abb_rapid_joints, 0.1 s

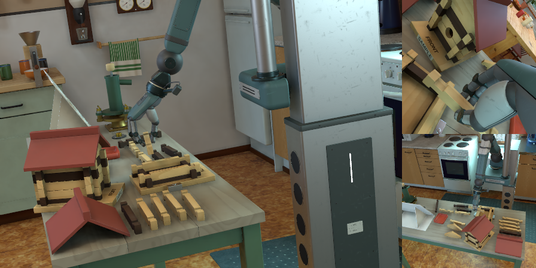R joints -82 34 121 -8 -8, 121 510 113, 7 -10 -99, 3 100 -9, 12, tips 16 33 124, 24 60 125, 6 59 125. Torso joints 657. Base. Camera -1609 733 550, 95 -21 -24, -24 -96 -11
MoveAbsJ [-81.8,33.6,121.4,-7.8,-8.0], vmax, fine, tool0;
g_MoveTo 11.7;
Set_thumb [15.7,32.8,123.8];
Set_index [24.1,60.0,125.1];
Set_middle [6.1,59.0,125.4];
Set_torso [656.6];
Set_base [0.0,0.0,0.0];

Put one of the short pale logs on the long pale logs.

MoveAbsJ [-88.3,37.6,116.4,-7.1,-8.7], vmax, fine, tool0;
g_MoveTo 0.0;
Set_thumb [16.3,42.2,121.7];
Set_index [22.7,55.8,123.1];
Set_middle [5.7,54.6,123.1];
Set_base [-0.1,0.0,0.0];
